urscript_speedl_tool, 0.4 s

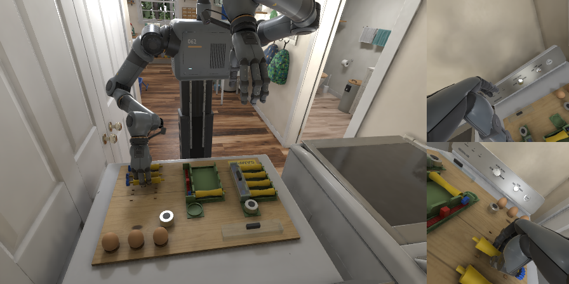R -221 576 596, 1 100 1, 17 1 -99, 14, tips 16 31 123, 25 61 125, 6 62 124, -13 41 58. L 78 187 529, 0 100 0, -27 0 96, 96, tips 17 13 122, 29 -106 123, 6 -107 125, -18 -107 121. Base. Camera 1546, 3 55 83, 100 -5 0

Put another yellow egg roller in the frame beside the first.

speedl(in_tool([0.171, 0.028, -0.061, 0.00, 0.00, -0.02]), a=5) # right
rq_move(255) # right
set_thumb([0.000, 0.000, 0.000]) # right
set_index([0.000, 0.000, 0.000]) # right
set_middle([0.000, 0.000, 0.000]) # right
set_ring([0.000, 0.002, -0.004]) # right
speedl(in_tool([0.000, 0.000, 0.000, 0.00, 0.00, 0.00]), a=5) # left
rq_move(0) # left
set_thumb([0.000, 0.000, 0.000]) # left
set_index([0.000, 0.000, 0.000]) # left
set_middle([0.000, 0.000, 0.000]) # left
set_ring([0.000, 0.000, 0.000]) # left
set_base([0.000, 0.000, 0.000])
